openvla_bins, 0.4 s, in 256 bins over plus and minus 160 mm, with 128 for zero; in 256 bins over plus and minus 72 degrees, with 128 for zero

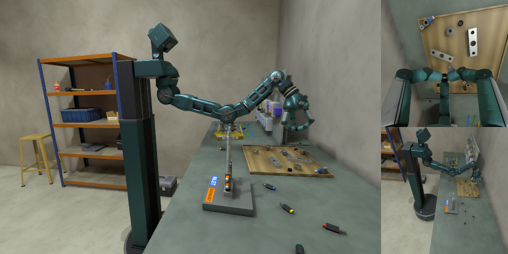R 461 16 788, 13 98 17, -68 -4 73, 12, tips 0 -14 136, 12 7 136, -12 7 136. Base. Camera 342, -3 -98 -20

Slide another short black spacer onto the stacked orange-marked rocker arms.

91 104 66 128 146 130 13 128 128 128 128 128 128 128 128 128 128 128 128
